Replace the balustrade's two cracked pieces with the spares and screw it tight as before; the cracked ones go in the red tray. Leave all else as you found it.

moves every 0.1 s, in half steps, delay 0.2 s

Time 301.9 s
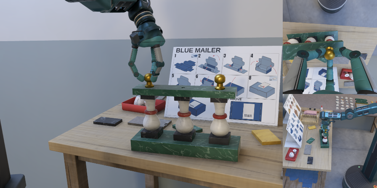C515 R501551487497600494443503582024t500478651i518510651m483510651e463483447

R500498497500496500500t500502499i497498499m503498499
R500500497500470500500t500499500i501500500m499500500
R500500497500442500500
R500500497500428500500
R499500498502412499500
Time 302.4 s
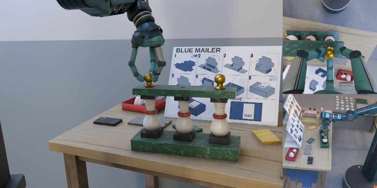C515 R501551487498600493431504572027t500477651i519511652m482511651e462487445

R497500500502396499500
R497500500502386499500
R499500498500384500500m502499499
R500500497500382497500t500501500i498499499
R500500497502386499500t500500501i499499500m500500501
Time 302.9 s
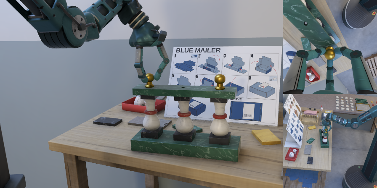C515 R501551487503600494401503488028t500477651i520511651m481511651e454508432

R502500499502422499500t500510497i487492494m512493495
Rt500519491i476486486m524486486
R501502502501532502500t500522488i472484481m528484481
R501502502500586503500i473485482
R501500502498612501500t500517491i476486485m524486484
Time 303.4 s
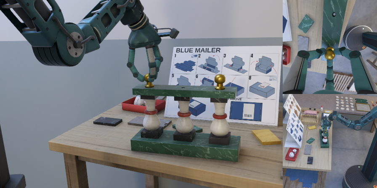C515 R501551486507600498428504431024t500480651i517510651m482510651e453517421

R501500502498620501500t500520489i474485482m527485482
R501500502499620498500t500521489i472484481m528484481
R503500500499620498500
R502500499497604500500
R502500499497586500500t500521488
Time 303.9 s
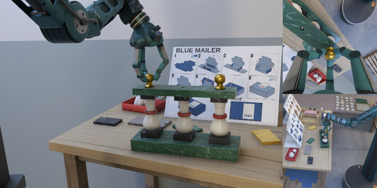C515 R501551487501600494404503526023t500480651i517510651m483510651e455506434

R500500500498576501500
R500500497498558501500
R501500494498532501500t500522488i472484480m526485483
R499500496500512500500
hold
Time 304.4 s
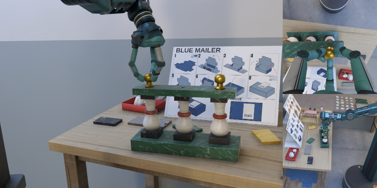C515 R501551487498600493439504579023t500480650i518510651m484509650e463485446

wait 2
Rt500512494i483490490m516491491
Rt500501500i498499500m502499500
Rt500499500i501500500m499500500
R499500498t500498500i501501500m499500500
Ri501501499m500500499
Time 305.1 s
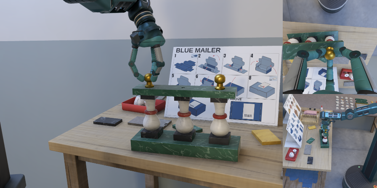C515 R501551487497600494442504581024t500479651i518511651m483510651e463484446

Rt500497500i502501500m499500500
Rt500497500i503502500m499501500
Rt500499500i502501500m499501500
Rm499501499
hold
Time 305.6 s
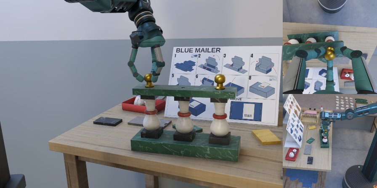C515 R501551486497600493443504582032t500475651i521512651m480512651e463483446

hold
Rt500499500i501501500m498501500
Rt500497501i502501501m497502502
Rt500496502i503502501m497502502
hold
R500496500500494500500t500496501i503502501m497502501
R501486502500484500500t500497500
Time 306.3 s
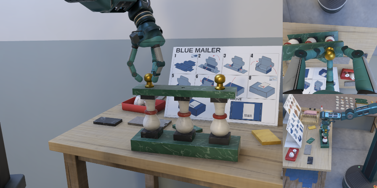C515 R501551486497600493443504582037t500473651i524514652m476514652e463483446

R500476503500470500500i502501500
R500462503500454500500
R498452501500442500500t500499500
R500448503500438500500
R496456498500442500500t500495500i504503500m495503500
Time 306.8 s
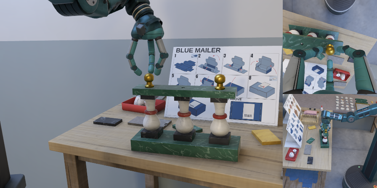C515 R501544487499600493423503563044t500469652i527515652m474515653e460491444

R490468483501450502500t500490500i509505500m491505500
R479484461505452504500t500485500i513508500m487508500
R469496436507448503500t500487500i512507500m488507500
R461502422506448501500
R461506422504454502500t500497500
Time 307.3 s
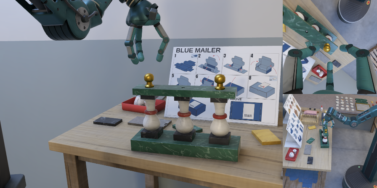C515 R498535482500600496402501517068t500457652i536521652m464521653e456504435

R469510436504466502500
R480508458503478500500
R489506478501488502500
hold
hold
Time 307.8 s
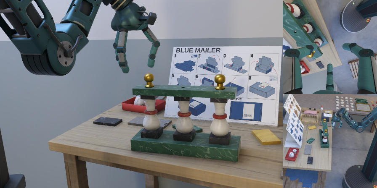C515 R490537465501600500401501484080t500452652i542524652m458524653e449521417

R498500501500500500500
hold
hold
hold
hold
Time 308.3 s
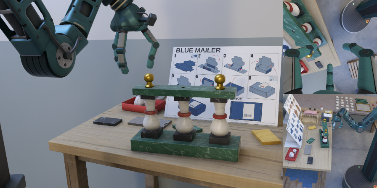C515 R489537465500600500401500483080t500452652i542524652m458524653e448521416

hold
hold
hold
hold
hold
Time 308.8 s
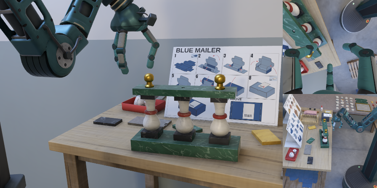C515 R489537465500600500401500483080t500452652i542524652m458524653e448521416

hold
hold
hold
hold
hold
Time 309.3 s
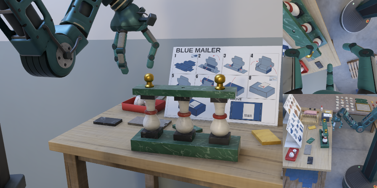C515 R489537465500600500401500483080t500452652i542524652m458524653e448521416

done
